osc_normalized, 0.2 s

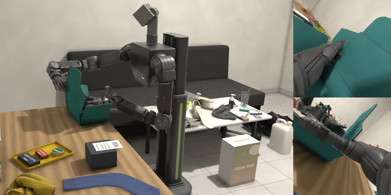R 553 -158 874, -2 37 -93, -5 93 37, 81, tips 103 2 27, 24 119 84, 3 128 86, -15 121 82, -32 104 71. L 501 85 899, 91 -41 0, -41 -91 -7, 0, tips 54 -81 67, 20 -68 89, 4 -71 93, -11 -66 89, -27 -58 77. Base. Camera 923 1803 1499, -41 -86 -31, -91 42 3

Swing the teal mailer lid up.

[0.000, 0.000, 0.000, 0.000, 0.000, 0.000, -1.00, 0.000, 0.000, 0.000, -0.045, -0.004, -0.001, 0.000, 0.000, 0.000, 0.000, 0.000, 0.000, 0.000, 0.000, 0.000, 0.001, 0.000, -0.007, 0.005, 0.016, 0.001, 1.00, 0.000, 0.000, 0.000, 0.000, 0.000, 0.000, 0.000, 0.000, 0.000, 0.000, 0.000, 0.000, 0.000, 0.000, 0.000, 0.000, 0.000, 0.000]
